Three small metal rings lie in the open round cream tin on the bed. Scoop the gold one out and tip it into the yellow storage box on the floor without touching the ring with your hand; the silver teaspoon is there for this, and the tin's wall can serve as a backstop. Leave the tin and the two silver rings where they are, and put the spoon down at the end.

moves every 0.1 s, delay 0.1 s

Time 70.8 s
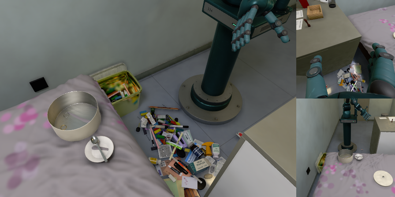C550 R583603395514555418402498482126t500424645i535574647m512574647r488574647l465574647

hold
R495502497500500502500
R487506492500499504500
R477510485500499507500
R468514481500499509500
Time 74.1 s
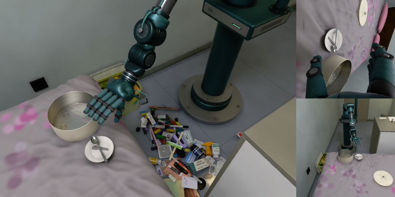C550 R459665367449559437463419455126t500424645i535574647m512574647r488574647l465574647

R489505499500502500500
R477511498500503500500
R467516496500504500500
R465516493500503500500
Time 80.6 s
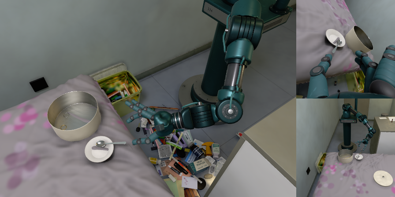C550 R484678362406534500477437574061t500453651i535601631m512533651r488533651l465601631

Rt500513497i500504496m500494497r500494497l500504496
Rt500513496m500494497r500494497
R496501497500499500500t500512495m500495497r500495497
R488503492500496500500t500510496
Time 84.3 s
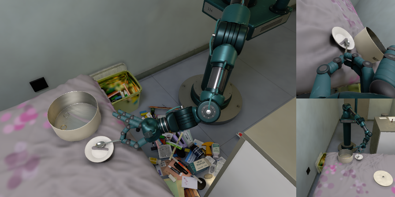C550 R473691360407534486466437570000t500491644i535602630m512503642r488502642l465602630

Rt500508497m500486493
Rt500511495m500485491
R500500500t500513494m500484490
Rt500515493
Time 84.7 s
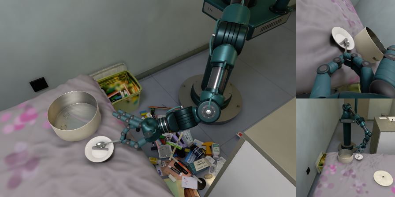C550 R473691360407534486467437570000t500491644i535602630m512501642r488501642l465602630

hold
R500497500
R500490500
R500482500
R500477500
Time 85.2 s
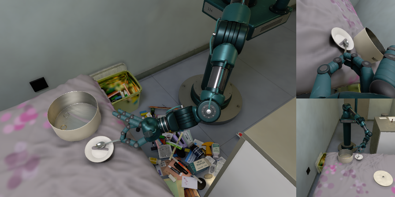C550 R473691360407534486467437570000t500492644i535602630m512502642r488502642l465602630

R499471500500501499500
R499466501
R497460502499501498500
R495456504498501497500
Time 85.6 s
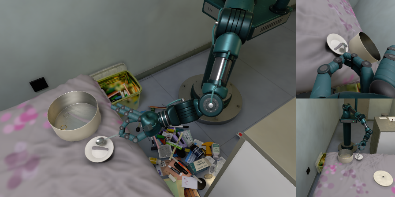C550 R473679361407535487467438571000t500492643i535602629m512501642r488502642l465602630

R488457511498499495500
R480463522500495492500
R471471532502491489500
R468479536503487487500
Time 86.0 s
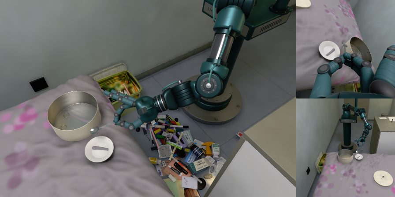C550 R469663365410540484461441571000t500492643i535602629m512501642r488502642l465602629

R465484538503485487500
R462488539503485489500
R460492540504485490500
R461498538505486492500
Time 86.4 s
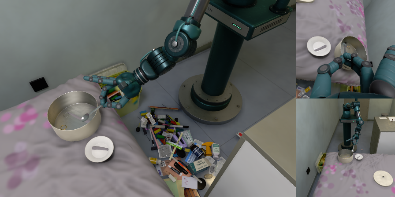C550 R456656379421554470441446560000t500493643i535602629m512501642r488502642l465602629

R460501536505486494500
R461505531506486494500
R464507522507488494500
R470513509509490493500
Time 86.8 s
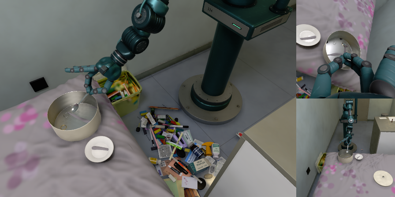C550 R441657393433563461426448544000t500493643i535603629m512501642r488502642l465602629

R479518497509493493500
R484521493508494494500
R488522493507495496500
R490520494506496497500
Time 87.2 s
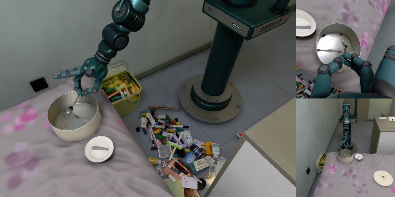C550 R432663394443573463418451529000t500493643i535603629m512501642r488502642l465602629

R493515495505497498500
hold
R499503499
hold
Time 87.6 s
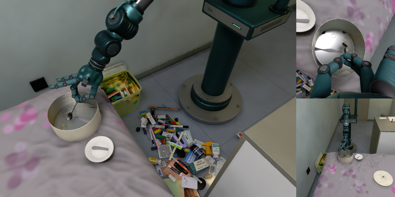C550 R429669393448578465415452522000t500493643i535603629m512501642r488502642l465602629

hold
R502506500498501501500
R503512500497502503500
R503516499497503503500
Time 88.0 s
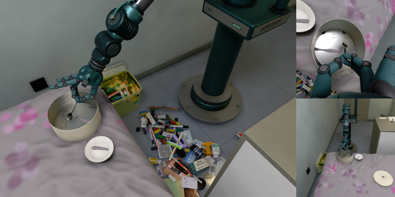C550 R429670392447577465415452523000t500493643i535603629m512501642r488502642l465603629

R500514497
R497513496499501500500
R495510496501501498500
R494506496
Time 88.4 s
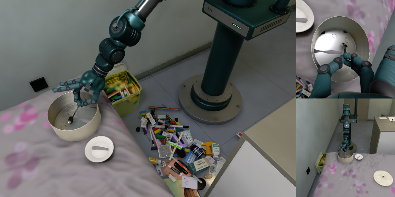C550 R429676392444575464417451526000t500493643i535603629m512501642r488502642l465603629

R493503495500500500500
R493503496499500502500t500501499i500502498m500496497l500502498
R494503496498500503500t500502498m500495495
R495503496498500503500t500503497m500494494
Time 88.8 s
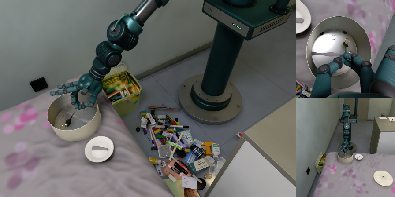C550 R426678390444575465417451527000t500492644i535603629m512501642r488502642l465603629

R495503496497500503500t500505496m500492494
R494503496497500503500t500507495m500489493
R494502497497501502500t500509495m500487493
R495502497497503501500
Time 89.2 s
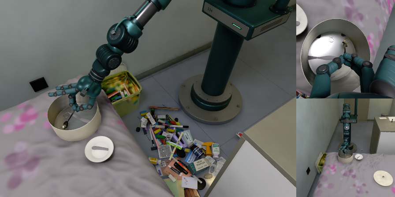C550 R424679389442572463419449528000t500491643i535603629m512501640r488501642l465602629

R496501497496504499500t500503501m500498501
R498502498496505498500t500505501m500497501
R498501499496505498500t500507501m500495500
Rt500509500m500493498
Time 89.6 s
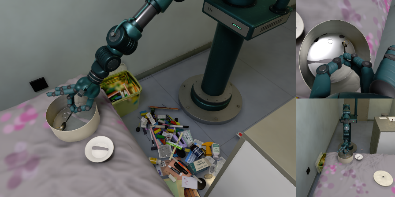C550 R423679388440570462420451535000t500491643i535603629m512502642r488501642l465603629

R499500499t500511498m500490496
Rt500512495m500488493
hold
hold
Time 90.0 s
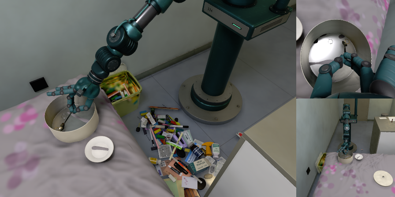C550 R422679387440570462421452538000t500493645i535603629m512502643r488502642l465603629

R501495501502499499500t500500497m500496496
R502489503503498498500t500500494m500495495
R502482504505497497500t500498493
R501481504506496497500t500500492m500492494
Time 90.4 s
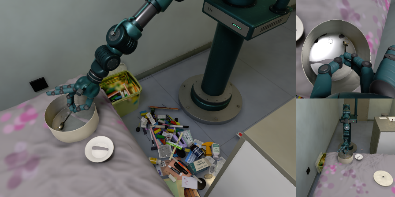C550 R423677388441571463420452536000t500492644i535603629m512502642r488502642l465603629

R500481502506496497500t500504492m500491494
R499484501505497497500t500508495m500491495
R499491501
hold
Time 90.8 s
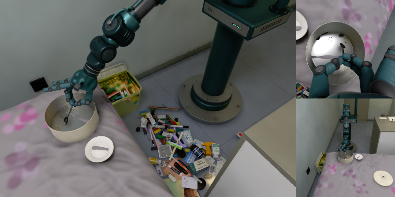C550 R423671389445576465417453529000t500488639i535603629m512499638r488500641l465603629

R500500501
Rm500501502
Rm500501503
R500503500500499502500m500500503
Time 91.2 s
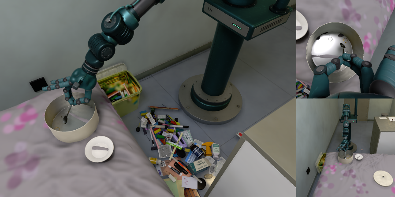C550 R423669389446577466416453528000t500489640i535603629m512499639r488500641l465603629

R500507500501498505500m500498502
R499511501501497508500m500494499
R498513500501497509500m500491495
R498515500501498508500
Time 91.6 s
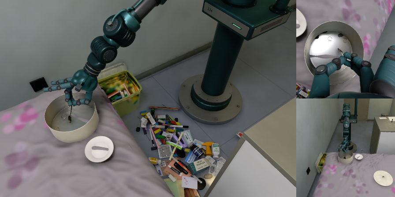C550 R423671389443574465418448525000t500491639i535603629m512502644r488501641l465603629

R498515498501498505500
R496512498501499503500m500499496
R496509498m500500497
R497507498
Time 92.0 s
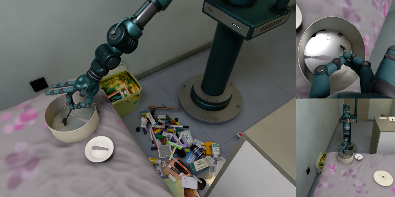C550 R421677389438570465422442522000t500492639i535603629m512501642r488501641l465603629

R498504499m500495495
Rm500491494
Rm500488493
hold
